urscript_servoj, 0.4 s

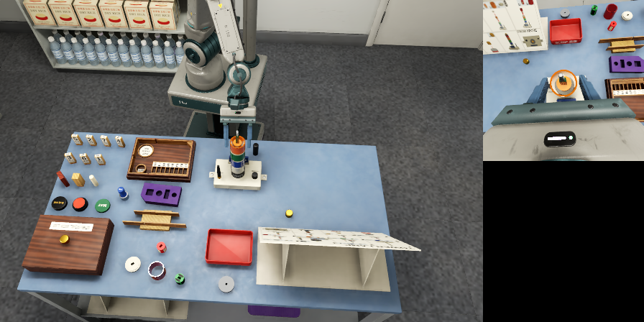R joints -70 2 -30 139 -73 16 96, 425 224 214, 60 13 -79, 20 -98 0, 61. Torso joints 469. Base. Camera 1119 402 1234, -52 -12 -84, -23 97 0
servoj([-1.2185, 0.0436, -0.5249, 2.4196, -1.2730, 0.2862, 1.6735])
rq_move(113)
set_torso([0.469])
set_base([0.000, 0.000, 0.0000])

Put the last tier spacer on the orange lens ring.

servoj([-1.2129, -0.0153, -0.5091, 2.3889, -1.0863, 0.3442, 1.4641])
set_base([0.000, 0.000, -0.0004])
